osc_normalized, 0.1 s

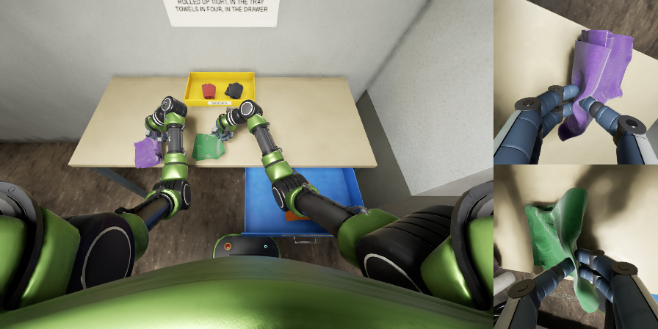R 613 126 928, 7 34 -94, 3 -94 -34, 0, tips 0 -9 146, 12 7 148, -12 9 147. L 601 424 928, 4 33 -94, -24 92 31, 0, tips 0 11 146, 12 -5 147, -12 -4 146. Base. Head 0 63. Camera 99 1 1644, 45 0 -89, 0 -100 0

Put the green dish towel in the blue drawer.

[-0.009, 0.023, 0.058, 0.027, -0.028, -0.007, 1.00, 0.000, 0.000, 0.000, 0.000, 0.000, 0.000, 0.000, 0.000, 0.000, -0.008, 0.022, 0.056, 0.025, -0.016, -0.005, 1.00, 0.000, 0.000, 0.000, 0.000, 0.000, 0.000, 0.000, 0.000, 0.000, 0.000, 0.000, 0.000, 0.000, 0.000]
